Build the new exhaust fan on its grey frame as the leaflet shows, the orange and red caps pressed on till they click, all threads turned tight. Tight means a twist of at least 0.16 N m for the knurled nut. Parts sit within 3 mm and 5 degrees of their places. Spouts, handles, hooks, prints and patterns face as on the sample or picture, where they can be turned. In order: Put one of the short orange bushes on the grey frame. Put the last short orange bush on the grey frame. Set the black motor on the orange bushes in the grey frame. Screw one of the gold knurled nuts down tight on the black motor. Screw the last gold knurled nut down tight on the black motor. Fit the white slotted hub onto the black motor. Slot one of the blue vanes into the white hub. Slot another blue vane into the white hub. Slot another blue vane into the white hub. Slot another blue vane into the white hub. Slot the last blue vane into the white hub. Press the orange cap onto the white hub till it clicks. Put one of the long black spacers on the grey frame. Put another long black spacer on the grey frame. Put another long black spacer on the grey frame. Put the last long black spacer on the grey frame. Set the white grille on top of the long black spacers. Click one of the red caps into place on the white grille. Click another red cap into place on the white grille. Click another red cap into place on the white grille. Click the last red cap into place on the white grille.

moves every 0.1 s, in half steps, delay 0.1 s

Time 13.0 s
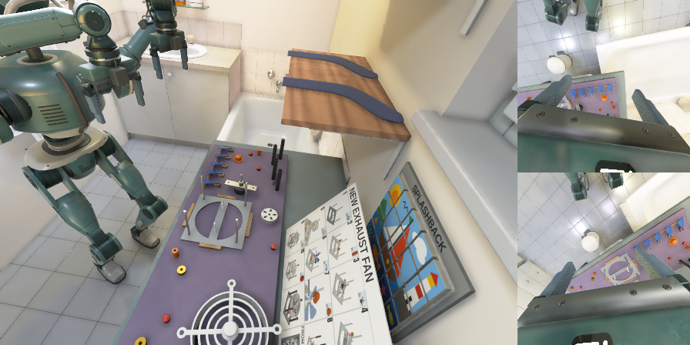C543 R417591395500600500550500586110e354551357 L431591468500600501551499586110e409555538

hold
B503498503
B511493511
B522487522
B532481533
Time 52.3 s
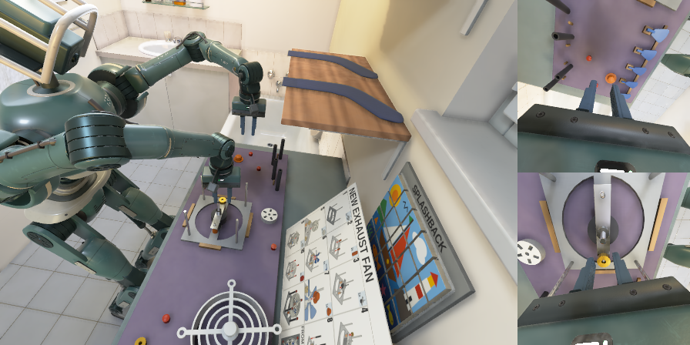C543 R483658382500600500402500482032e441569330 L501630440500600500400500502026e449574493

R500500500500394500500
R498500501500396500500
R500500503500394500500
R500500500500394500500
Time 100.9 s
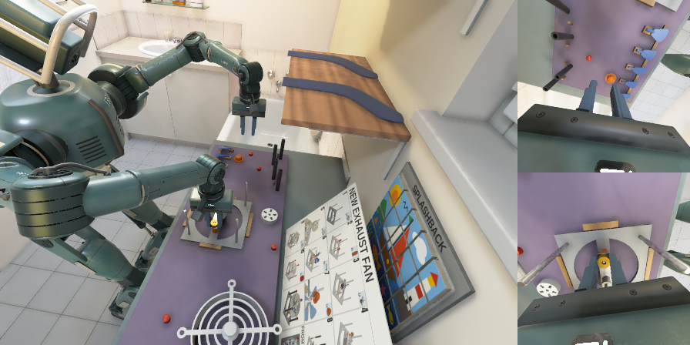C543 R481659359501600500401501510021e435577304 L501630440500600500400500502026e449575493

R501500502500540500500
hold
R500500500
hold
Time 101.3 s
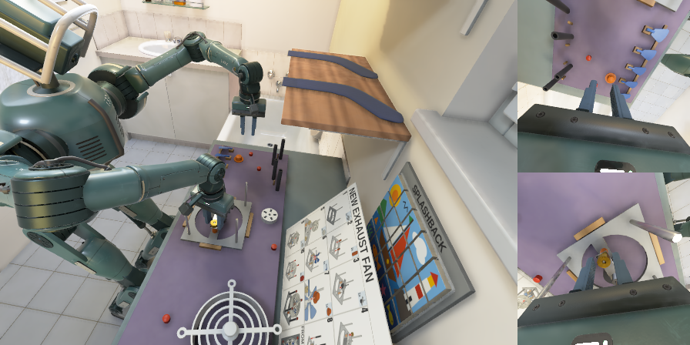C543 R480659359501600500409501542032e435576305 L501630440500600500400500502026e449575493

hold
hold
R500500500500472500500
R500500500500442500500
R500498500500418500500
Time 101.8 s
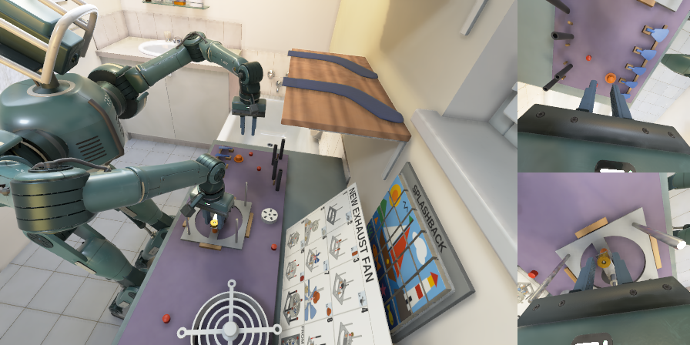C543 R480659359501600500404501528032e435576305 L501630440500600500400500502026e449575493

R500500500500402500500e499510493
R500500500500394500500
R500500500500394500500
R500500500500392500500
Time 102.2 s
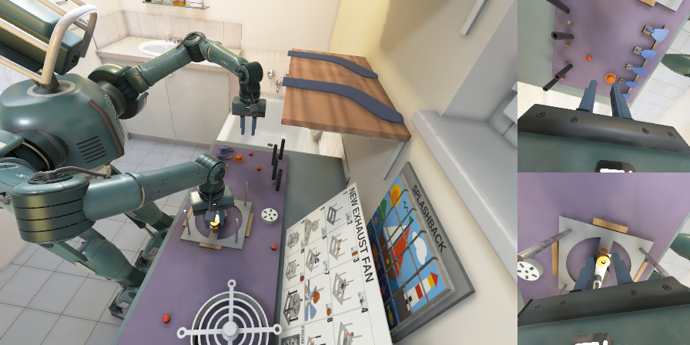C543 R480658359501600500410501456032e436579303 L501630440500600500400500502026e449575493

R500500500499392498500
R500500500499394498500
R498500501500392500500
R500500500500394500500e500508497
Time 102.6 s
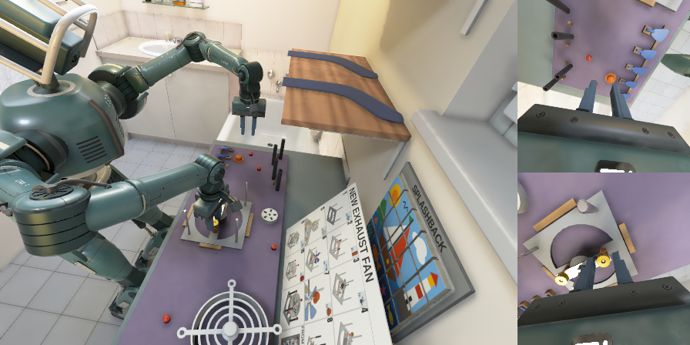C543 R480658359501600500472501404032e436583301 L501630440500600500400500502026e449575493

R500500500500394500500
R500500500499392498500
R500500500499392498500
R500500500500392500500
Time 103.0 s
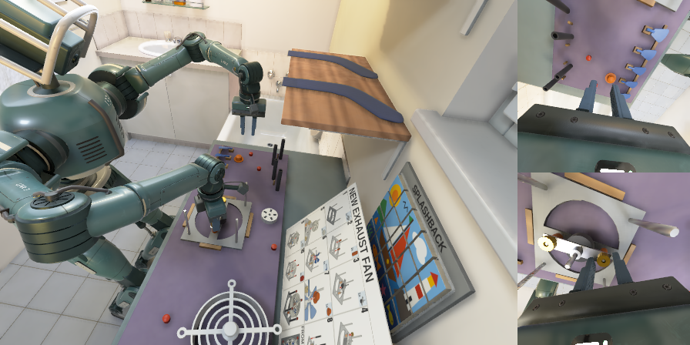C543 R480658359502600500551499414032e436585300 L501630440500600500400500502026e449575493

R500500500500396500500e502506499
R500500500499412498500
R500500500499436498468
R500502500500488500500
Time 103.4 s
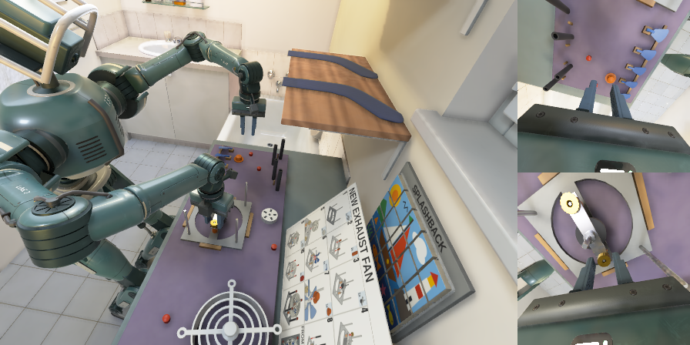C543 R480658359502600500595498468032e436587299 L501630440500600500400500502026e449574493

R500500500501538502500
R498500501501572502500
R500500500500592500500
R500500500501600502500e499486506
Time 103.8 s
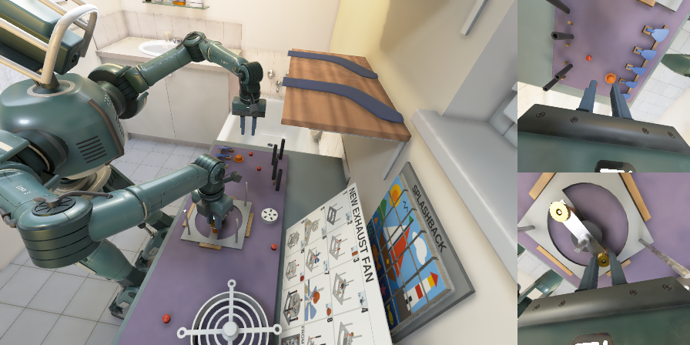C543 R481658359502600500579499439021e436587299 L501630440500600500400500502026e449575493

R500500500501600502500
R500500500500598500500
R500500500500600500500
R500500500500602500500
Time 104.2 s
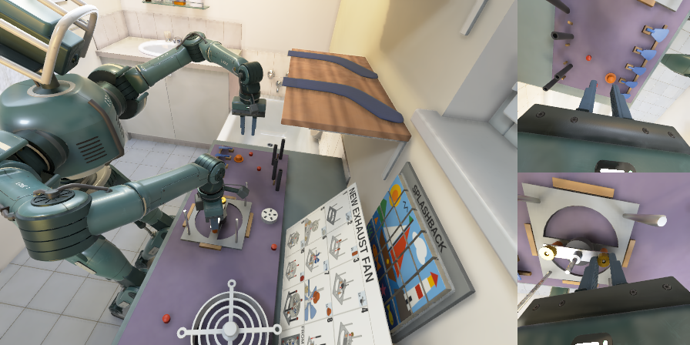C543 R480659359501600500505500400021e436584301 L501630440500600500400500502026e449575493

R500500500501600502500
R499500498503600500500e498480507
R500500500502598499500
R500500500500600500500
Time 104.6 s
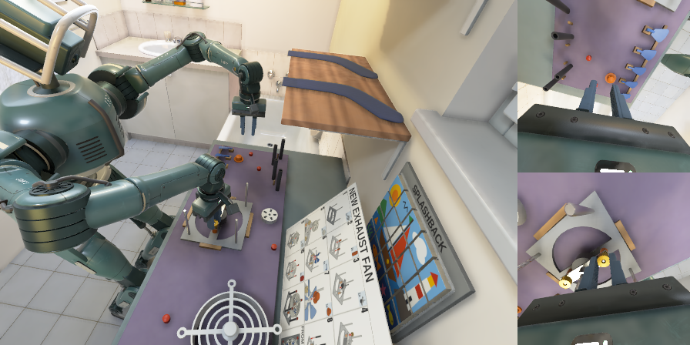C543 R480659359501600500443501418021e436582302 L501630440500600500400500502026e449575493

R500500500500600500500
R500500500500588500500
R499500498501570502500
R499500498501542502500
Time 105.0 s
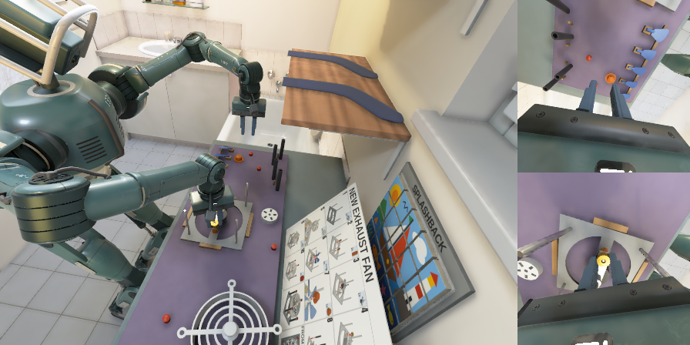C543 R480659359501600500405501470022e436579303 L501630440500600500400500502026e449575493

hold
R499500498
hold
R499500498500502500500
R499500498500508500500
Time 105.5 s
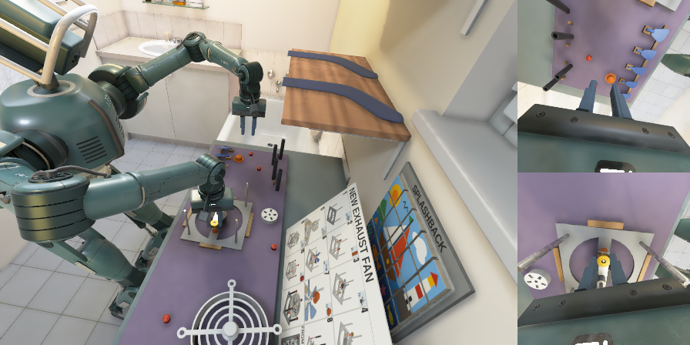C543 R481659359501600501402501482022e436579303 L501630440500600500400500502026e449575493

R499500498500516500500
R499500498500520500500
R500500500500518500500
R498500501500510500500
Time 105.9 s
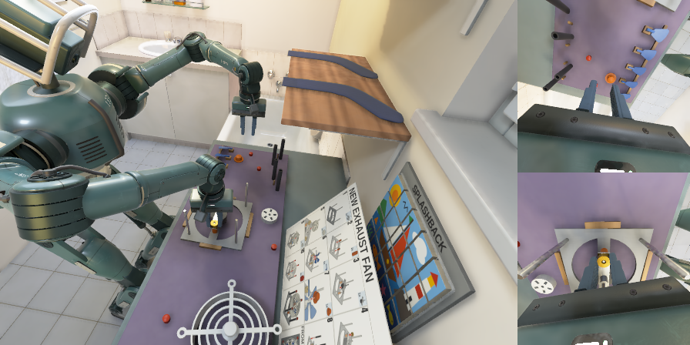C543 R481659359501600501400501494021e435578303 L501630440500600500400500502026e449575493

hold
hold
R500500500500518500500
R500500500500536500500
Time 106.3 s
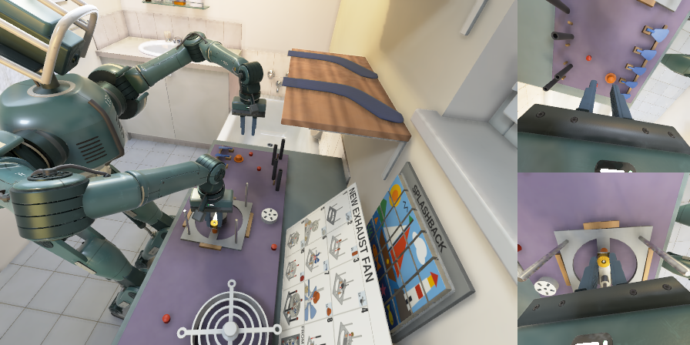C543 R481659359501600500400501499021e435578304 L501630440500600500400500502026e449575493

R500500500500544500500
R500500500500544500500
R500500500500530500500
hold
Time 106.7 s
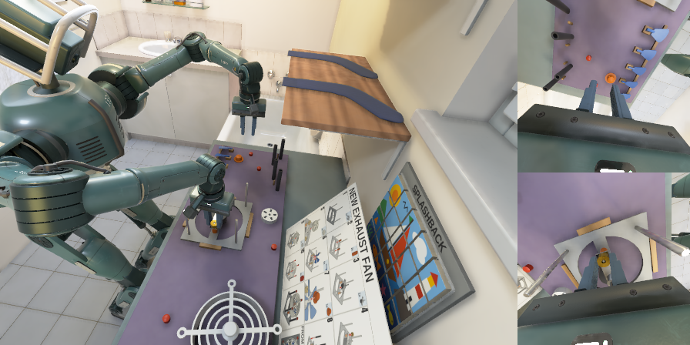C543 R481659359501600500404501527022e435577304 L501630440500600500400500502026e449575493

hold
R499500498500504500510
hold
R500500500
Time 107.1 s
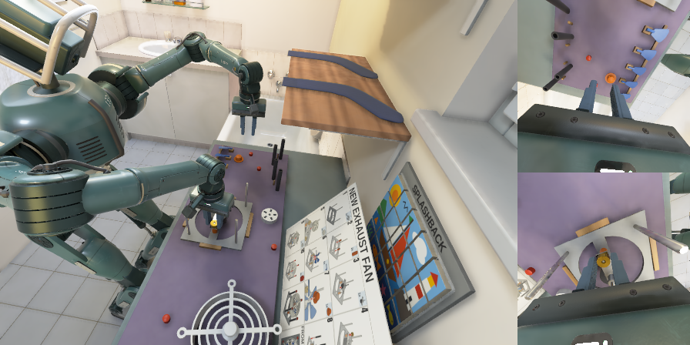C543 R480659359501600500404501529030e435576304 L501630440500600500400500502026e449575493

hold
hold
hold
R500478500
R504456502
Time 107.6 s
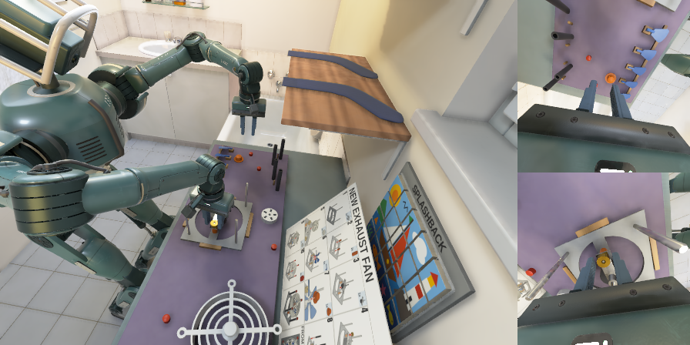C543 R480657359501600500405501530032e435576304 L501630440500600500400500502026e449575493

R519440508502500499500
R541436516504502499540
R569456530509504498540
R592486540510504497540
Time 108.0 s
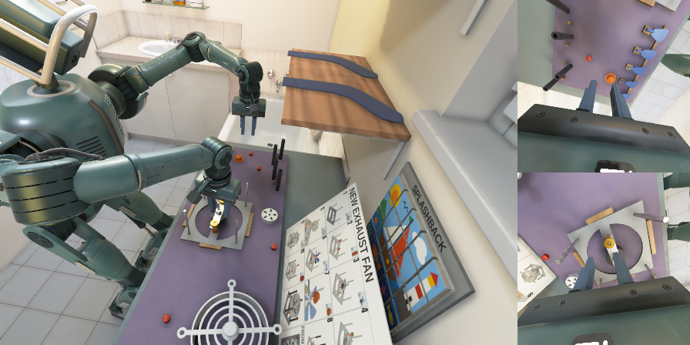C543 R487645361502600503405501531038e435573306 L501630440500600500400500502026e449575493

R602506543510504497534
R603512544512506496500
R596518542511506494500
R591522538508504494500
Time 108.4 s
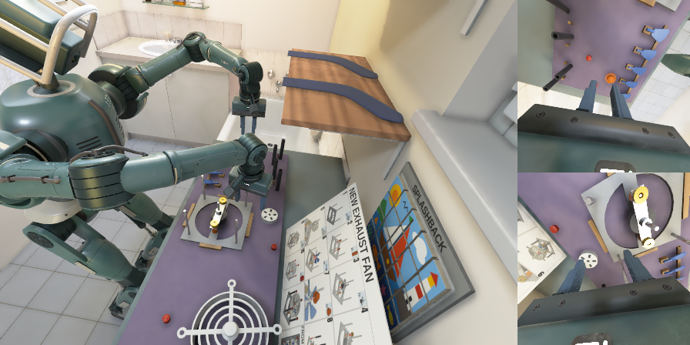C543 R511647372504599512407500536076e446584325 L501630440500600500400500502026e449575493

R572534530506504495500
R548552519505502496500
R529558511503502498500
R512552506
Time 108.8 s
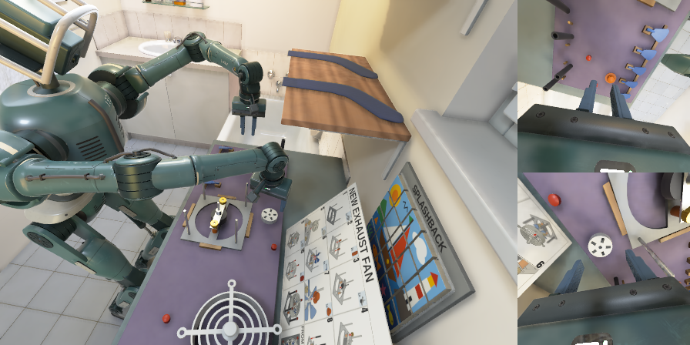C543 R522655377506599516407499537076e449594338 L501630440500600500400500502026e449575493

R503534500500500497500
R502514499
hold
hold
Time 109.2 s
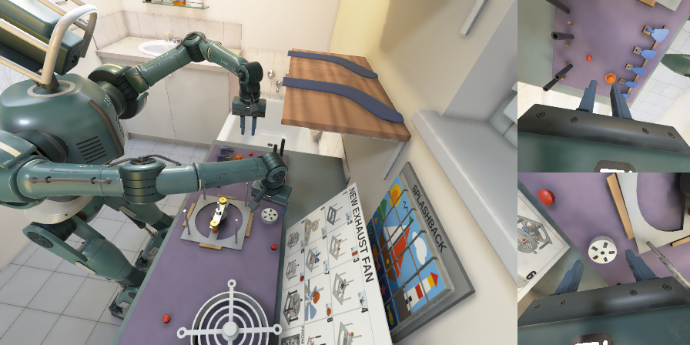C543 R523661377507598517407500537076e450599339 L501630440500600500400500502026e449575493

R500512500
R500526497
R500532497
R500528500500500500460
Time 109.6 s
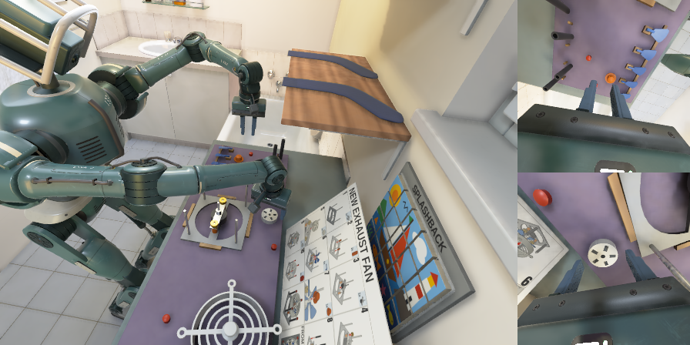C543 R523664377507598517407500537076e450600340 L501630440500600500400500502026e449575493

R500518500500500500460
R500508500500500500460
hold
hold
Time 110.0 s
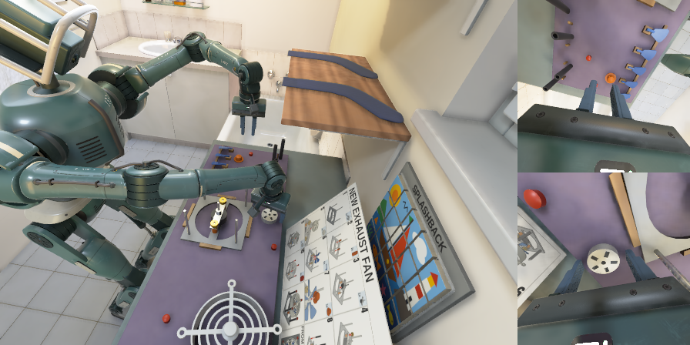C543 R523668377507598517407500537076e450603340 L501630440500600500400500502026e449575493

R500500500500500500460
R500500500500500500460
R500500500500500500460
R500500500500500500490
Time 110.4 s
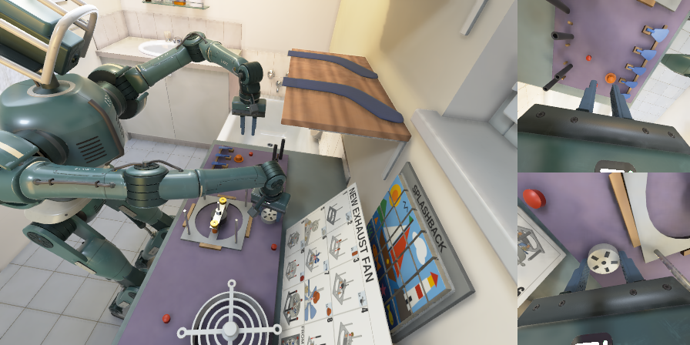C543 R523668377507598517407500537052e450603340 L501630440500600500400500502026e449575493

R500500500500500500490
R500500500500500500490
hold
R500496500
R500480500
R497460500500498500500
R482440496500490500500
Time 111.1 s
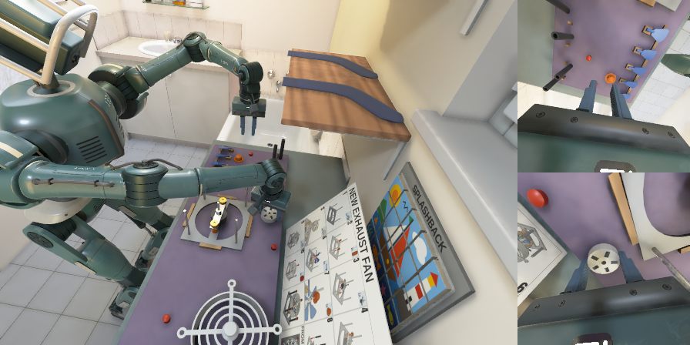C543 R523665377507598517407500537052e450602340 L501630440500600500400500502026e449575493

R462428494501480502500
R436436489501466502500
R412452488498454501500e472436415
R398460486498446501500e466444417
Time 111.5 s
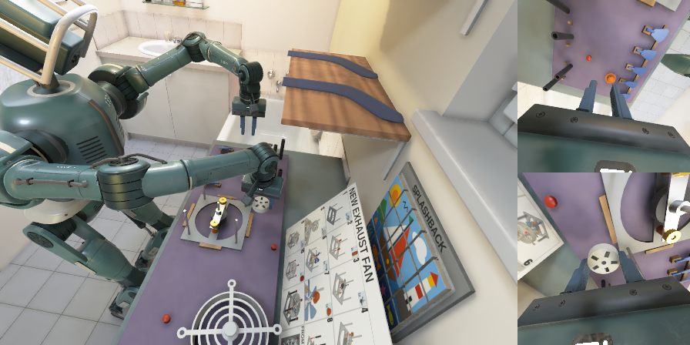C543 R512651375504598517402501518052e448590328 L501630440500600500400500502026e449575493

R395466485500444503500e465458426
R398468486501444502500
R405472485501450502500
R430490488500462503500
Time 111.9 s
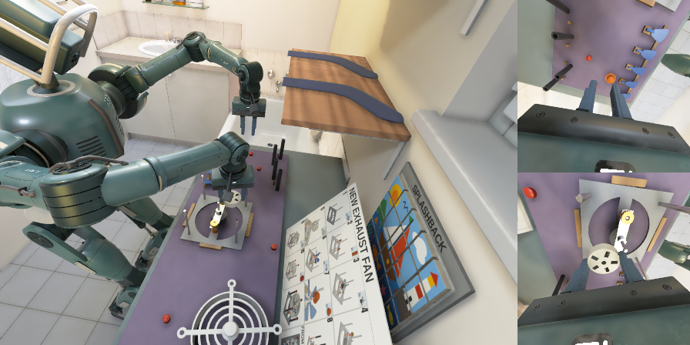C543 R490643372497598517403501477052e440580311 L501630440500600500400500502026e449574493

R459508494498476501500
R483512498
hold
hold
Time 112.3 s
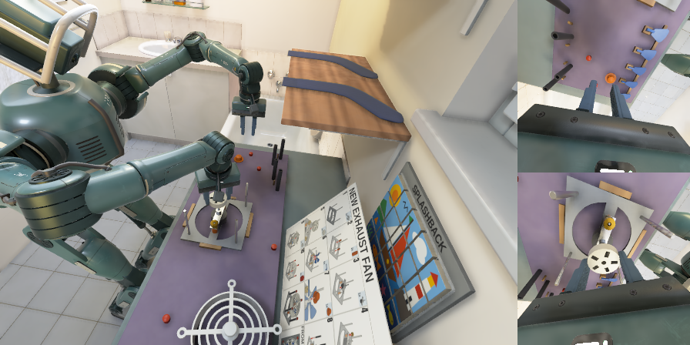C543 R482644370494599516407501463052e437579305 L501630440500600500400500502026e449575493

hold
R501504502
R501506502502500499500
R501508502
R502508499
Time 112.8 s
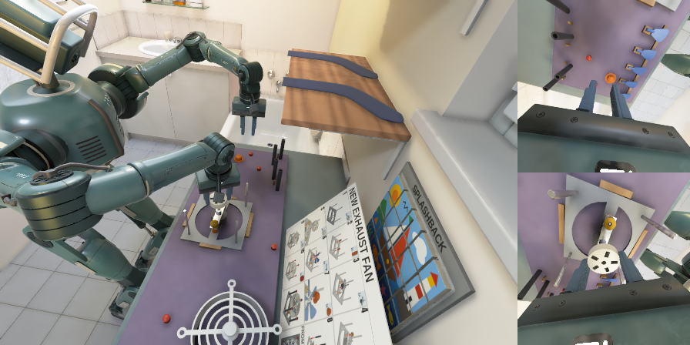C543 R482645371495599516407501463052e437579305 L501630440500600500400500502026e449575493

R500510500
R500512500
R500514500
R500518500
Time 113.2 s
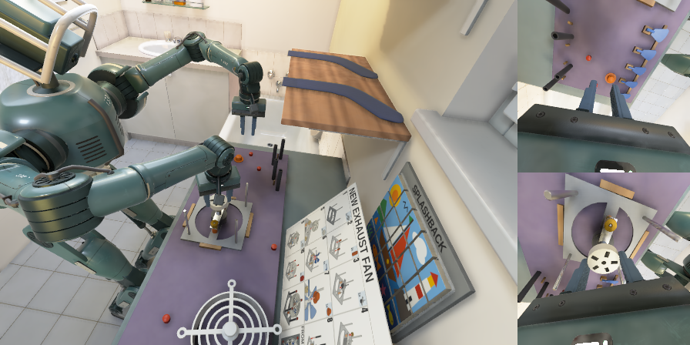C543 R482647371495599516407501463052e437580305 L501630440500600500400500502026e449574493

hold
R500506500
hold
hold
R500510500
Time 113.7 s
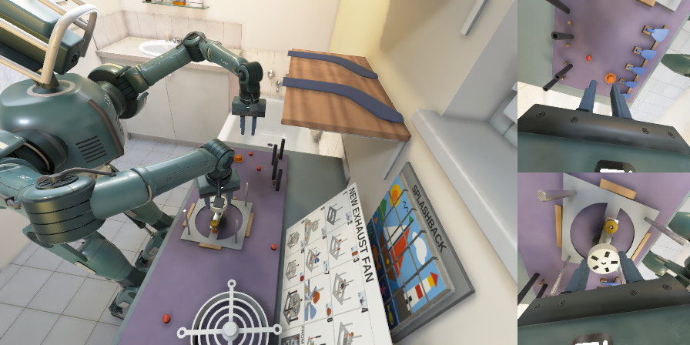C543 R482649371495599516407501463052e437581305 L501630440500600500400500502026e449575493

R500518500
R500524500
R500526500
R500526500
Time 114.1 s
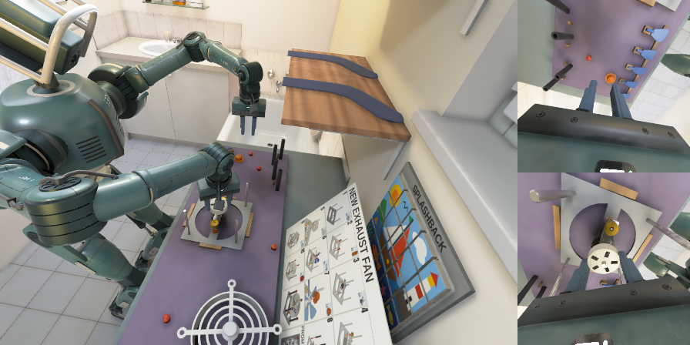C543 R482652371495599516407501463052e438582305 L501630440500600500400500502026e449575493

R500524500
R500520500
hold
hold
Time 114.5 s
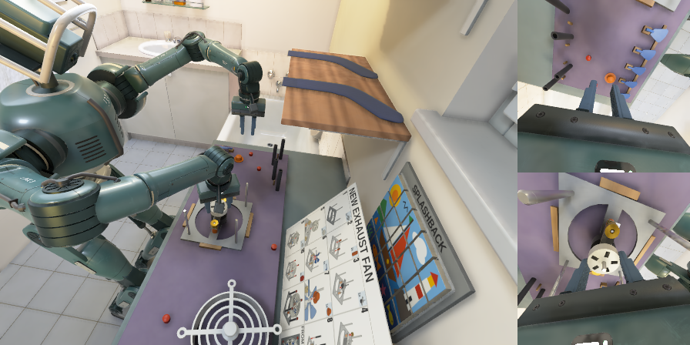C543 R482654371495598517407502463052e438584305 L501630440500600500400500502026e449574493

hold
R500512500
R500504500500500500511
hold
R500502500
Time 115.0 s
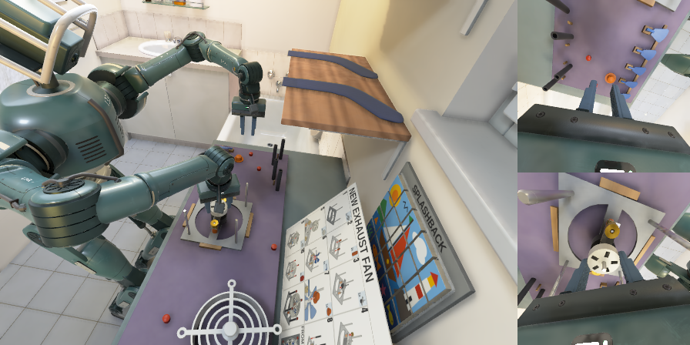C543 R482654371495599516407501463055e438584305 L501630440500600500400500502026e449575493

R500496500500500500500
hold
hold
hold
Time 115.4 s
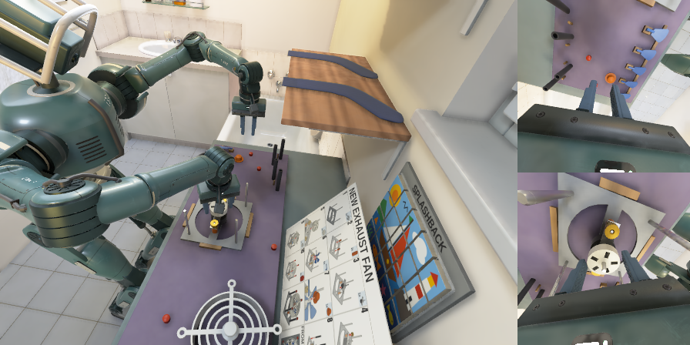C543 R482654370494598516407501463063e438584305 L501630440500600500400500502026e449575493

R500482500 L494506492500512500495
R500462497 L484514482500528500500
R502446486500498500500 L475522471500548500500
R500442467497494500500 L469530463500562500500
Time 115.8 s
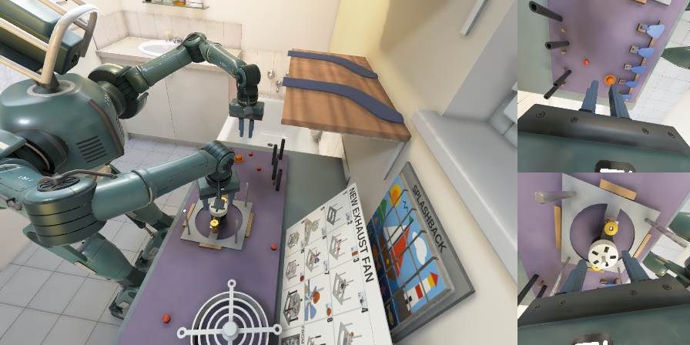C543 R482649370494599516407501463063e438582305 L499632437500600500401500517021e449575493

R499454437496490498500 L462534458500568500500
R501470410496484498500 L461534457500570500500
R500480399493482498500 L464532457500570500500e512510486
R500480399493482498500 L463534455498570501500e512508483
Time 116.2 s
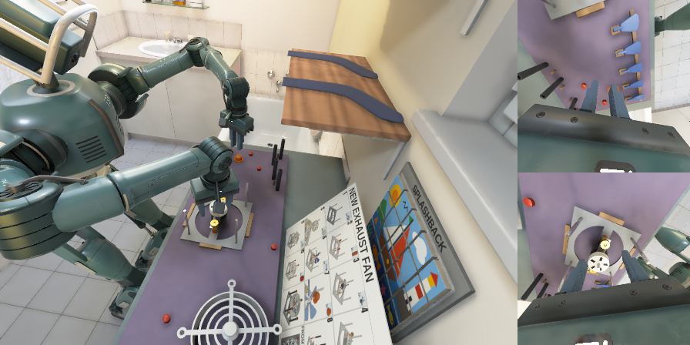C543 R482639354495599513411501454063e432578297 L491639428501600500423501564021e451578491

R499480402493482498500 L462532458498570501500e514510482
R500480399493484498500 L462532458500570500500
R501478398495484496500 L462532458500570500500
R501480400495482496500e463498468 L462534458501568502500
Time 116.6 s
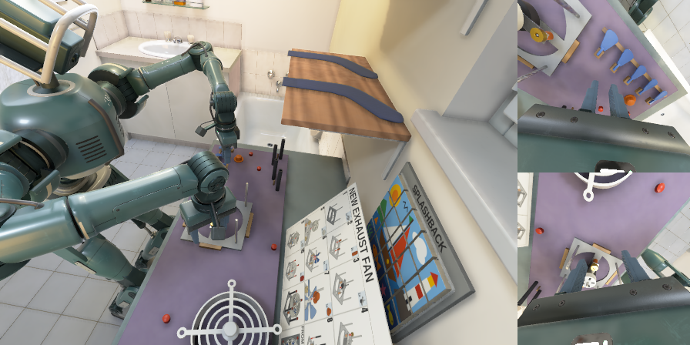C543 R482635332495600508418501443063e423579287 L483646418501600499467501595021e454581487

R501480398494482495500 L468542462500562503500
R501480400494482495500 L475548468498550501500
R502480402495484496500 L484548482500528500500
R501482410495484496500 L494542495500510500500
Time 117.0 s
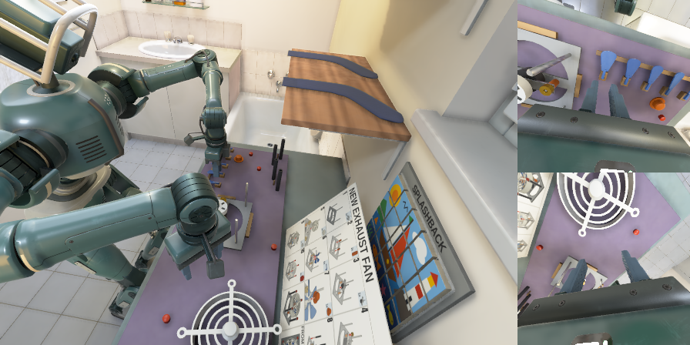C543 R482629306498600503428501431063e413580279 L476657410500600500511501599021e459587481

R500496434495488496500 L500524500
R500512464496494498500
R501514484
L500500500
